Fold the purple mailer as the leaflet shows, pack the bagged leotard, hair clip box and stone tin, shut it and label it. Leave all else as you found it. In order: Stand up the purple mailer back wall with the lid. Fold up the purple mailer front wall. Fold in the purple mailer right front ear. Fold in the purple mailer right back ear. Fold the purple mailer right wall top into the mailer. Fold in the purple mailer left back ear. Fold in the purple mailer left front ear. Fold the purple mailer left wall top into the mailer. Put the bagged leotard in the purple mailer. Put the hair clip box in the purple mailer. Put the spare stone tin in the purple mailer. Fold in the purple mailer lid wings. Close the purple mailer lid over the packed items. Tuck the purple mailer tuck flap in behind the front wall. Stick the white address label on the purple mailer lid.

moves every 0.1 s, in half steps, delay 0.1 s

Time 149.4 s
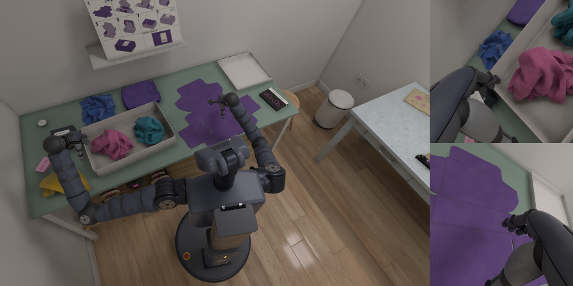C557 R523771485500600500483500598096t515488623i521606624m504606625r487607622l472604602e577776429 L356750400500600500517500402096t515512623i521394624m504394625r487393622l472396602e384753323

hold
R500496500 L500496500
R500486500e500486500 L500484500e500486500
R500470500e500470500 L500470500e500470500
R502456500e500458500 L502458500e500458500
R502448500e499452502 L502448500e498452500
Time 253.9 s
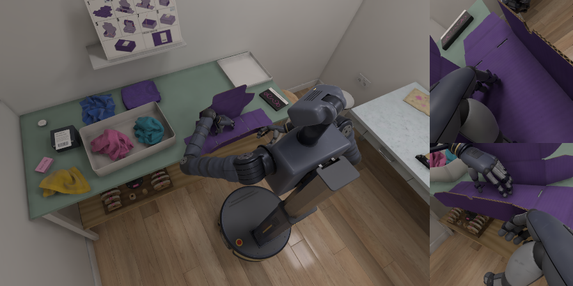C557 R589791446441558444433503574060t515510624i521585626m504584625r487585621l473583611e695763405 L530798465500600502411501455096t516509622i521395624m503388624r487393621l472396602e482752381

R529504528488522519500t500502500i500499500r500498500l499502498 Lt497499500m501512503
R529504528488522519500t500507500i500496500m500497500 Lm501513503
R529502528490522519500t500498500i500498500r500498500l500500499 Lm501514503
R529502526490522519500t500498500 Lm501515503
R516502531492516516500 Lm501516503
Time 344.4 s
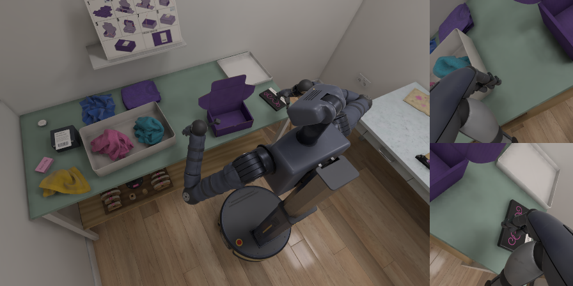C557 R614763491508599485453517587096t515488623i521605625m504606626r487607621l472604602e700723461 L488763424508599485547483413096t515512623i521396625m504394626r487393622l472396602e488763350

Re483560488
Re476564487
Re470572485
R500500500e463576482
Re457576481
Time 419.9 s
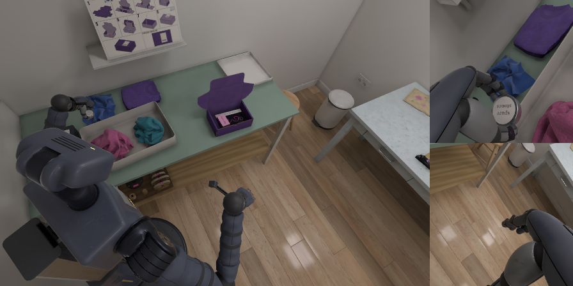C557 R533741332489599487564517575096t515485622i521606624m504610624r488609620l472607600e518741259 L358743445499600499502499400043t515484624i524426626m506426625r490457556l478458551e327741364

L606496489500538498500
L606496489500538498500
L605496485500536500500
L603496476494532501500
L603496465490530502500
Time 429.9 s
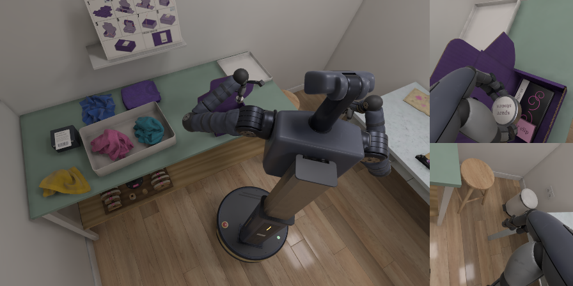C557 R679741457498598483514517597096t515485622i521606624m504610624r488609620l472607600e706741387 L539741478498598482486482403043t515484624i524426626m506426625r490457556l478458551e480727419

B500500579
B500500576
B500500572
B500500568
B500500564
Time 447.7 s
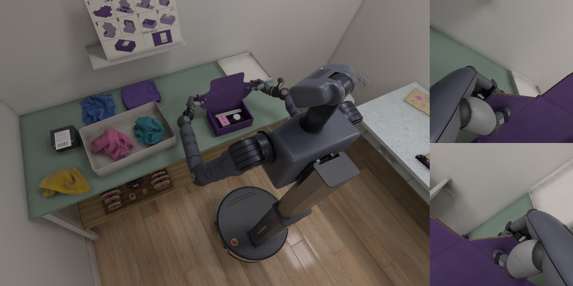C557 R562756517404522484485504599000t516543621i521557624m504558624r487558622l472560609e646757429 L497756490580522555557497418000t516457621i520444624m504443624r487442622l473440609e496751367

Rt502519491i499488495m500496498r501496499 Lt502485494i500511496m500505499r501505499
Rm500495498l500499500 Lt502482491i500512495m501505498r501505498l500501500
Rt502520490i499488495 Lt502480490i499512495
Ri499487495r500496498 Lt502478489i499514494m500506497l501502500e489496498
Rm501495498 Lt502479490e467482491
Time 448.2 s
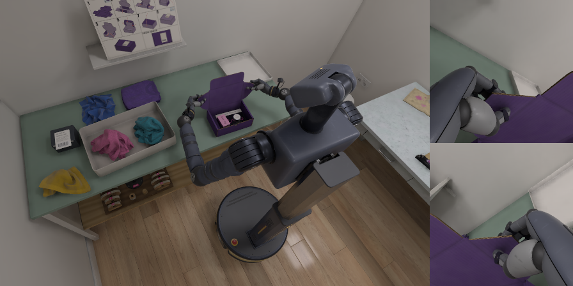C557 R562756517404521484485504599000t516544621i520556624m504557624r488557622l472559609e646757429 L497756490580522555557497418000t516457621i521445624m505444624r488444622l472441609e496751367

Rt503520490 Le445468486
Ri500486495 L500500500i498514494l500502499e440460488
Le442460491
Le448460496
Le452460499
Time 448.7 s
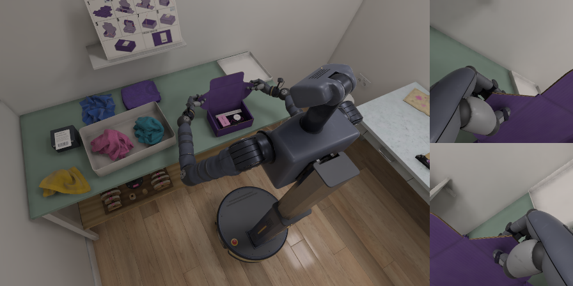C557 R562756517404521484485504599000t516544621i521556624m504557624r487557621l472559609e646758429 L497756490580522555557497418000t516457622i522445624m504444624r488444622l472443609e481741364

Le459460501
Le466464504
Le470466505
Le473470506
Le477472506
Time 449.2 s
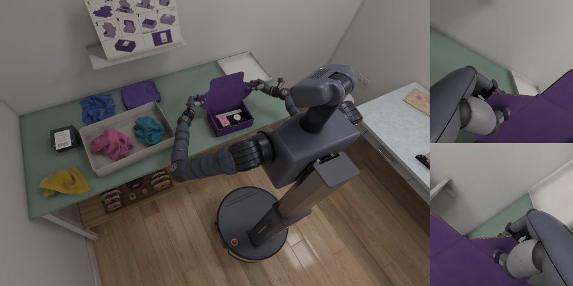C557 R562756517404521484485504599000t516544621i521556624m504557624r487557621l472559609e646757429 L497756490580522555557497418000t516457622i521445624m504444624r488444622l472443609e472732365

L501500498498492500500
L504500493498478500500
Rt502521490i499485493m500494498r501498499l500499500 L508500490498468500500
L510498489500464500500
L508498490500464500500
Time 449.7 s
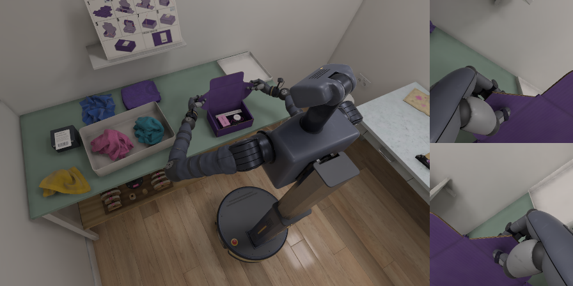C557 R562756517404521484485504599000t516544621i520556624m504557624r488557621l472559609e646757429 L497756489569523568571497429000t516457622i521445624m504444624r488444622l472442609e469729362

L508500492498464500500
L509500494499464502500
L511500493500464500500
L511500493500464500500
L511500493498464500500
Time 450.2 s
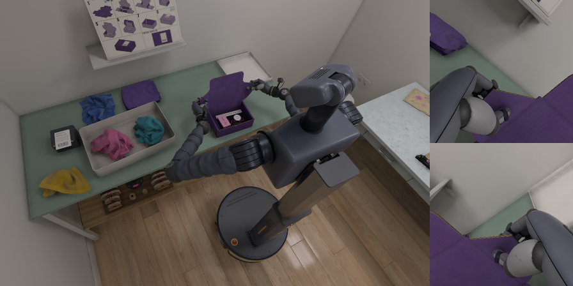C557 R562756517404521484485504599000t516544622i520556624m504557624r488557621l472558609e646757429 L499756487543523587590498456000t516457622i521445624m504444624r488444622l473441609e472732363

L511500493498464500500
L511500495500464500500
L511502495500462500500
L513502495500462498500
L512502497500462498500
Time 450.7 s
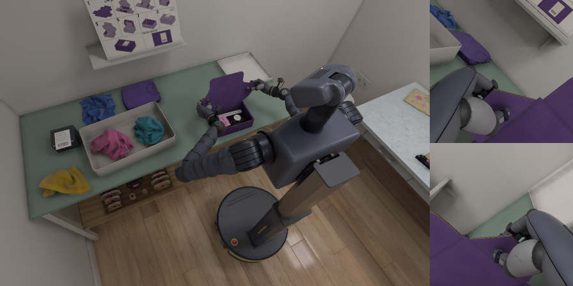C557 R562756517404521484485504599000t516544622i520556624m504557624r488557621l472558609e646757429 L501755486512524596599499488000t516457622i521445624m504444624r488444622l473440609e483742369

L512502499500462500500
L512502499500464500500
L512502499500464500500
L511502502500462500500
Rr500499500l500499500 L511502504500462500500
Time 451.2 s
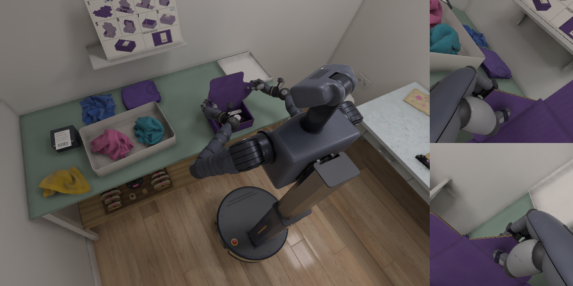C557 R562756517404521484485504599000t516544622i520556624m504557624r488557621l472558609e646757429 L504755485480525595598501520000t516458622i521446624m504445624r488444622l473440609e499750379

L511502504500462498500
L511504504501462498500t503478489m501506498l499503499
L507504504502472500500
L501502504500486500500
hold
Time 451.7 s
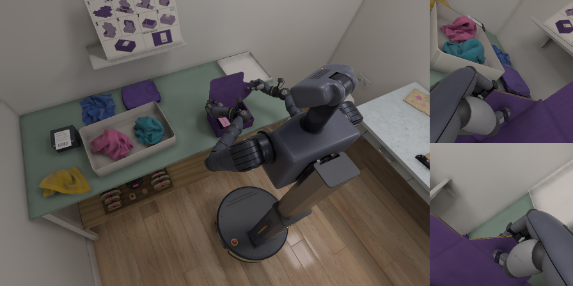C557 R562756517404521484485504599000t516544622i520556624m504557624r488557622l472558609e646757429 L506755485454525585588502547000t516458622i521446624m504445624r488443622l473439609e513752388

L494502501501498498500
Lt503479490i499512495m500505497
Ri500484493r500498499l501498500 Lt501489496i499506498m500502499r500502499l500501500
Lt500501500i499500500m501500500r500499500l501500500
Lt500502500i500498500m500499500r500499500l500499500
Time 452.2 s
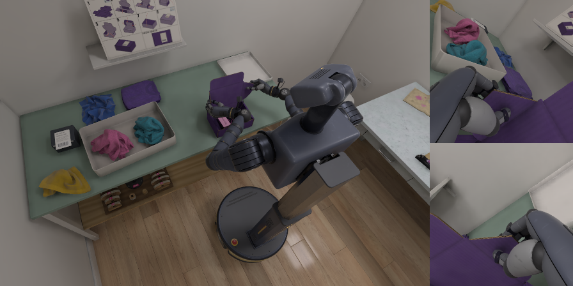C557 R562756517404521484485504599000t516544622i519556624m504557624r488557621l472558610e646757429 L506755485454525585588502548000t516459622i521445625m504444625r488442622l473438610e513752388

Lt500502500i500497500m500497500r500498500l499498500
Lt500503500i501496500m500496500r500496500l499498500
L499502502m500497500l499498500
Lt500502500i500499500l499498499
hold
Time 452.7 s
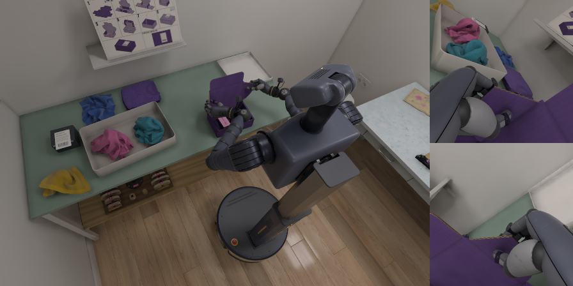C557 R562756517404521484485504599000t516544622i519556624m504556624r488557621l472558610e646757429 L505756485453525585588501548007t516463622i522441625m504440625r488438622l473433609e513752388

L498498499500510500500t500504501i500497500m500497500r500497499
L492498494502524500500t499505501i500497500m500498500r500498499l499501500e453498466
L489500490501534498500t499506502i499494501m500496501r500497500l499499500e435494452
L487500489500538498500i499497500l499500500
L489500490500538498500t500505501i500497500m500497500r500498500l499498500
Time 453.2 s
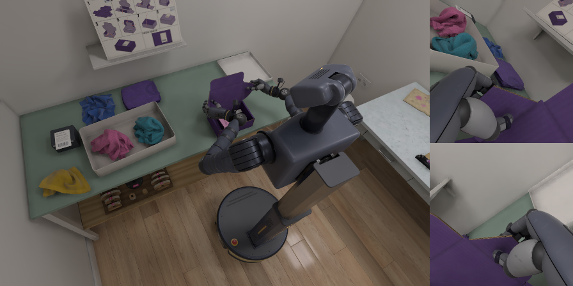C557 R562756517404522484485504599000t516544622i519556624m504556624r488557621l472558610e646758429 L504756484477525594597500524019t515470624i521436625m504435626r488435622l472432609e501751379

L489500490500538498500t500502500i500499500m500499500r500500499l499500500
L485498489501538498500t500503500i500498501m500498500r500498500l500498500
R498500500 L480498484502538500500t500501500m500499500r500499500
L479500480500536500500t500502500i500499500m500499500r500498500l501499500
L478500478500536498500t500501500r500499500l501501500e430446447
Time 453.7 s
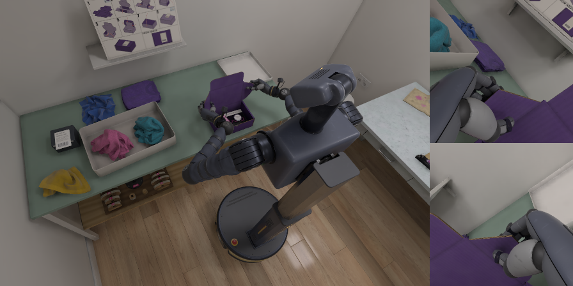C557 R562756517404522484485504599000t516544622i519556624m504556624r488557621l472558610e646757429 L501756480508525597600499492024t515473624i521434626m504434625r488433622l472430609e483743364

L477498479501538498500t500501500i500499500m500499500l501500500
L477498479501538498500
Rr500499500l500498499 L476500477500538498500
L474500477500538500500
L473498482500538500500
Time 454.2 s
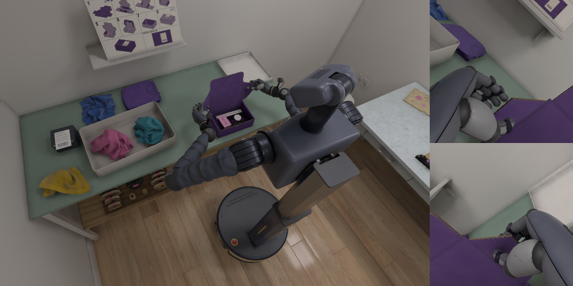C557 R562756517404521484485504599000t516544622i519556624m504556624r488557622l472557609e646757429 L496755474541524588591497458026t515473624i521433626m504433625r488432622l473430609e469728351

L474498488500538500500t500501500l499500500
L479498497499538502500
L483500506495538503500r500499500
R500500500 L485496516495538505500m500499500
L488496519495536505500
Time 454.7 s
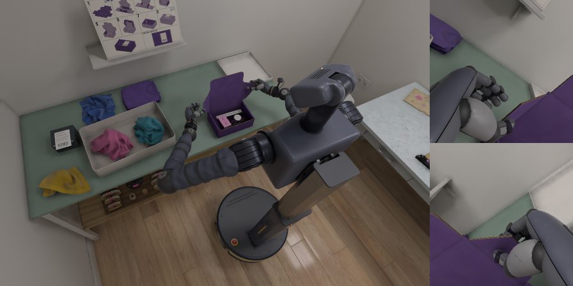C557 R562756517404521484485504599000t516544622i519556624m504556624r488557622l472557609e646757429 L491755474571528565568498427027t515474624i521433626m504432625r488432622l472430609e466723348

L488500517493536506500
L485496516493538506500i500499500l500499500e504512536
L487496515495536505500t500501500e500506545
L488496517495534505500e500502553
L491498523497526505500t500503500i500497500m500497500r500497500l500497500e502500553
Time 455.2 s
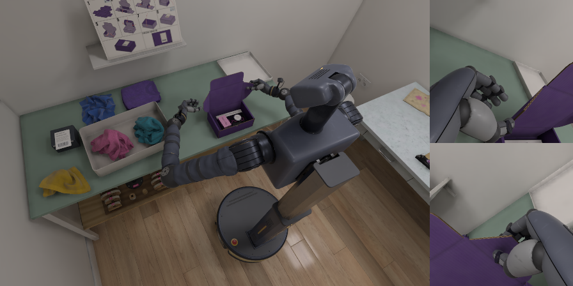C557 R562756517404522484485504599000t516544622i519556624m504556624r488557622l472557609e646757429 L488755477585534540544496410028t515475624i521432626m504432625r488431622l472429609e467726358

L495498530499512502500t500501500i500499500m500499500r500499500l500499500
L498498533t500505500i500495500m500495500r500495500l500495500
L498496533t500501500i500499500m500499500r500499500l500500501
L499498531t501506500i500494500m500494500r500494500l500494500
L501498529t501501500i500499500m500499500r500499500l500499500
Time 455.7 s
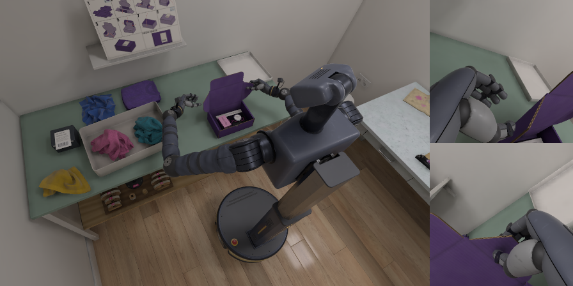C557 R562756517404521484485504599000t516544622i519556624m504556624r488557622l472557609e646757429 L487754486587535535539496408037t515479624i521427626m504427625r487427622l472425609e469727369

L506498525t500507500i500493500m500493500r500493500l500493500
L509498522t500501500i500499500m500498500r500498500l500498500
L511500520t500508500i500493500m500493500r500493500l500494500
L511498520t500506500l500495500
L510498514
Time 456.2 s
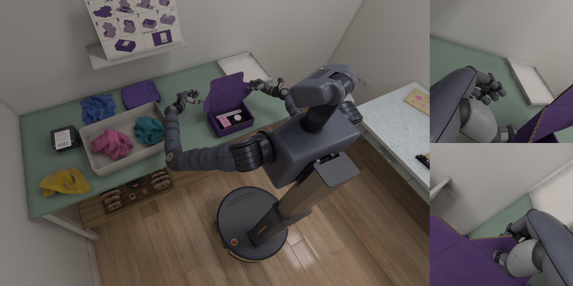C557 R562756517404521484485504599000t516544622i519556624m504556624r488557622l472557609e646757429 L490754492587535535539496408053t515487624i521419626m504419626r487419622l472416609e471727375

hold
hold
hold
L514502490495496497500t500503500i500497500m500497500r500497500l500498500
L531502482491492496500l500497500
L542500480491494496500l500498500
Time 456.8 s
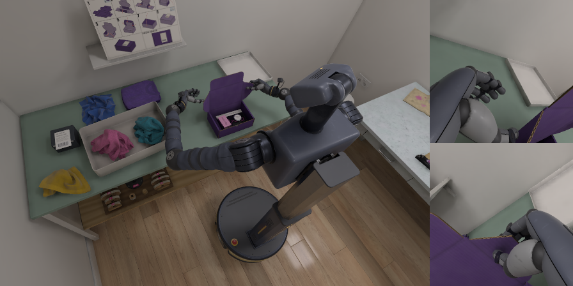C557 R562756517404521484485504599000t516544622i519556624m504556624r488557622l472557609e646757429 L493754491586535536541492409059t514490624i521416626m504416625r487415622l472413609e469726372

L548498485t501500500i500501500m500501500r500501500l500501500
L548498495t501499500l500502500
L541498501t501496500i500503500m500504500r500504500l500503500e492490502
L532498505t501495500i500501500m500501500l500503500
L522500505t502487499i500505499m500503499r500505500l500505500
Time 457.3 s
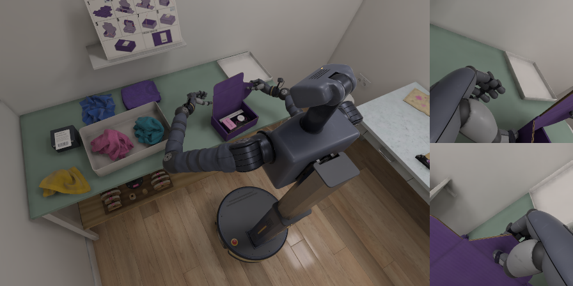C557 R562756517404521484484503599000t516544622i519556624m504556624r488557622l472558609e646758429 L503753489587535536542490410055t514488624i521417626m504418625r487418622l473415610e467724371

L521500503t503478497i500511499m500506499r500503500
L523500503t503475496i500512499m500507499r500504500l500504500
Rt502520490i501483492m500494497r499499500l501498500 L524502507500498500500t504474494i499513498m500509499r500503500l500503500
L512500505t501487497i499510498m500509499r500505500l500505500
Ri499484493 L507498503t499517504i500496501m500501501
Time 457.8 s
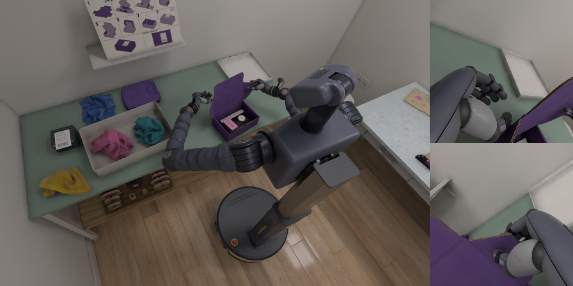C557 R562756517404522484485504599000t516544622i523556624m504556624r487557622l472558610e646758429 L509753490586535537542490410014t516459619i520433624m504427624r487423622l473422609e467723372

Ri497488495r500498500l500497499 L504500501t498519505i501495502m500501501r500504500
L507500503t499515504m500500501r500503500l500503500
R500500500i498486493 L511500504t500503501i500503500m500503500r500504500l500503500
Rr501497499 L511500504t501497500i500502500m499500500r500504500l500504500
L510500506t501489498i500505499m500502500r500505500l500506500
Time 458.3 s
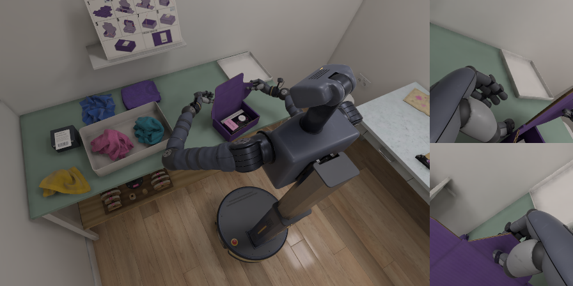C557 R562756517404521484484503599000t516544622i520556624m504556624r487557622l472559610e646758429 L510753491586535537542490410029t515475624i521431625m504431625r487430622l473427609e467723373

R502500501i500484493 L508500508t502480495i500509498m500505499r500504500
R502502501 L506500509t502480493i499510497m501506498r500504500l500504500
L506500509t502481493i499511497m500507498r500504500l500503500
L506500507t498510505i500498502m500502501r500505500l500505500
L505500505i501497503m500501502
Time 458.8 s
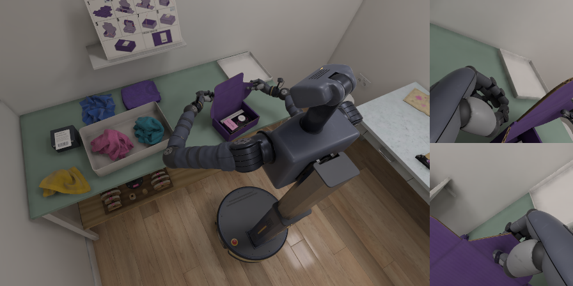C557 R562756517404521484484504599000t516544622i521556624m504556624r487557622l472558609e646758429 L513753493586535537542490410000t517452618i520442623m504438623r487437622l473434610e467723376

L505500505t499510505i501499502m500502502r500505500l500505500
L504500507i500503500m500504500
R500500500 L504500507t500496500i500505500m500505500r500506500l500506500
L501500506t500495500i500505500m500505500r500506500l500506500
L501500506i500505500m500505500r500506500l500506500
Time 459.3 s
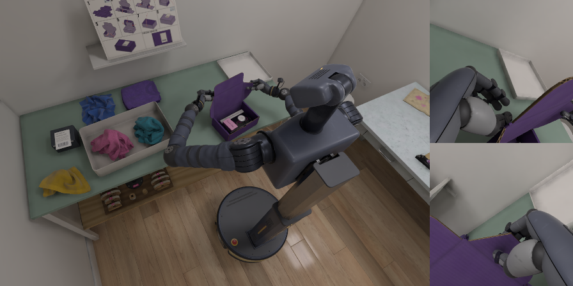C557 R562756517404521484484504599000t516544622i521556624m504556624r487557622l472558609e646758429 L514753495586535537542490410005t515462624i521443625m504442625r487444622l473442610e468723377

Lt500496500i500505500m500505500
Lt500497500i500505500m500505500
Lt501492497i500504498m500502499
Lt502482493i499509496m500504498
Lt502480492i499510496m500504498
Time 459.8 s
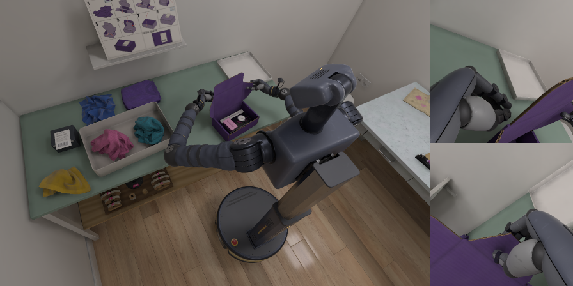C557 R562756517404521484485504599000t516544622i521556624m504556624r487557622l472558609e646758429 L514753495586535537542490410000t515457624i521448625m504448625r487449622l473447610e468723378

Lt501491497i499506498m500502499
Lt501499500i499504499m501500500
Li500503499m501500500
L495500497t501499499i500503499
L473498482t500500499i500501499m499499500r500498500l499499500
Rt501520491m501495498r500496499 L451496464t500504500i500498500m499497500r500496500l499497500
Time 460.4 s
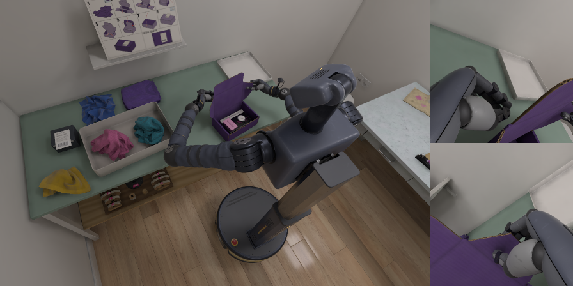C557 R562756517404521484484504599000t516544622i521556624m504556624r487557622l472558609e646758429 L511753494586535537542490410000t515457624i522447626m504448625r487449622l473447610e468723376

L439494451500498500500t500510500i500493500m500493500r500493499l500492500
L442496444500496500500t500507500i500496500m500496500r500495500l500495500
L450500428500488498500t500509501i500493500m500493501r500492500l500494500
L456506410500480498500t500504501i499496500r500495500l500495500e475464401
R500500498 L460508400500476498500t501506501i499494500m500493500r500493500l500493500e478454396
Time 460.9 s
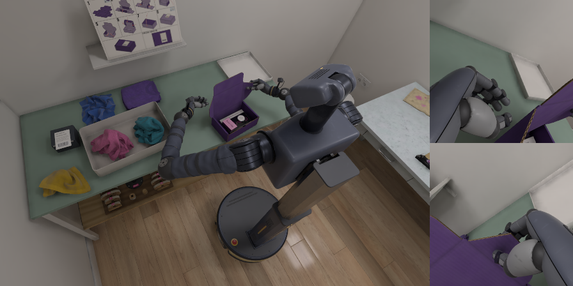C557 R562756517404521484484504599000t516544622i521556624m505556624r487556622l472558609e646758429 L497753476583535544551489414014t514468624i521439626m504439626r487439621l472437610e463719356

L468506407500474498500t501503500i500497500m500497500r500497500l500496500e486454407
L490504441500476498500t500504500i500497500m500497500r500497500l500496500
L510500473502478500500
L518500488504478499500
L522502487503472497500i500499500m500499500r500499500
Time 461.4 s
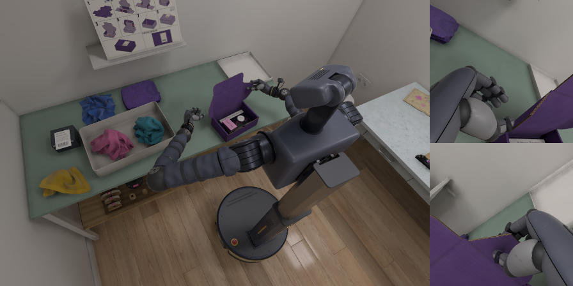C557 R562756517404521484484504599000t516543622i521556624m505556624r487556622l472558609e646758429 L494754462571533563569490428023t515472625i521435626m504434626r487434621l473432610e458704345

L526502479503466497500t500501500i500499500r500499500l500499500
Rt502521490r501496498l500498500 L527502477504464499500r500499500
R500500500 L530502479504464499500t500501500i500499500m500499500r500499500
L530502481506462499500r500499500
L531500482506462499500t500499500i500500499m500500499r500501500
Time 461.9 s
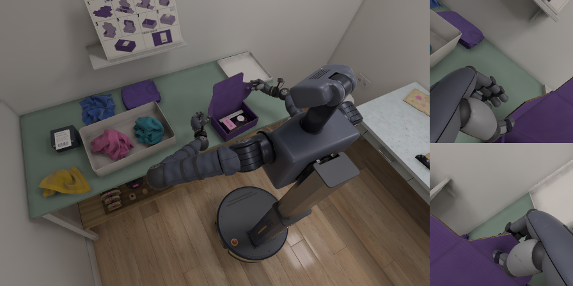C557 R562756517404521484485504599000t516543622i521556624m505556624r487555622l472558610e646758429 L501754457546529584588491454025t515473625i521433626m504433626r487433621l473431610e459709347

L528500496504462499500i500501500m500501500r500501500
L522502513502464501500
L514502515500476502500
L506500509
R502500500 L500500502500498500500t500501500
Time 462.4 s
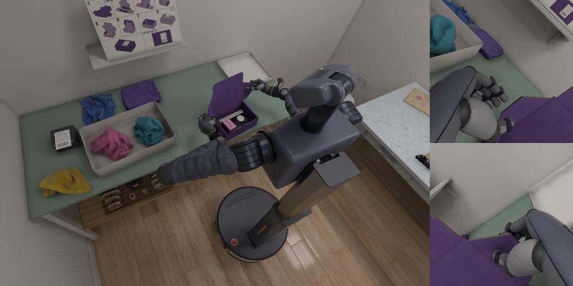C557 R562756517404521484485504599000t516543622i521556624m505556624r487555622l472557610e646758429 L505755459524528593597492477023t515472625i521434626m504434626r487434621l473431610e464721355

hold
hold
Le510514483
Le523532466
Le531542458
